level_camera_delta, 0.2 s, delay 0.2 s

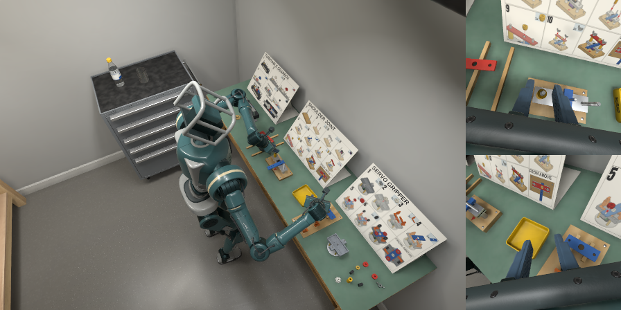R 336 1288 672, 23 70 68, 94 1 -34, 36. L 160 1299 1005, 57 78 26, 43 -1 -90, 30. Base. Camera 1427, -5 80 60, 100 6 0

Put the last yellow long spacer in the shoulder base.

R532508390500529500500 L476472576502500496500 B500500500
